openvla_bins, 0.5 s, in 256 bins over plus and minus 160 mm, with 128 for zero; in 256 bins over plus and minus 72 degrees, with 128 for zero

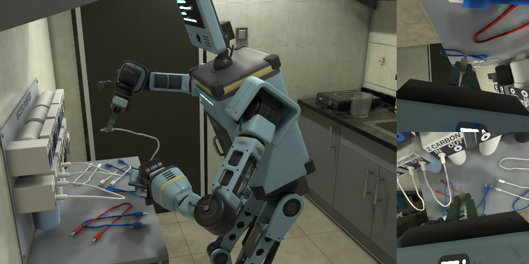R -330 -16 1508, -38 92 5, -24 -15 96, 14. L -220 211 1538, -31 38 87, -94 -24 -24, 14. Base. Camera 1532, -1 -95 -31

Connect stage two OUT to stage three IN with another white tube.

117 100 178 116 129 125 0 123 34 129 95 156 142 1 128 128 128
